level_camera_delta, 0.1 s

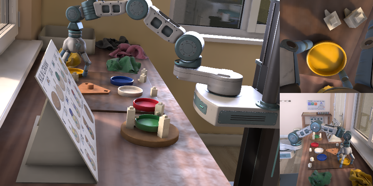R -260 481 1728, 0 100 0, -90 0 44, 103, tips 0 -59 157, 124 0 138, 0 63 158, -124 0 138. Camera 509, 3 31 95, 100 -9 0

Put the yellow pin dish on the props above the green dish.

R500500500500500500490t500502500i500500500m500497500r500500500
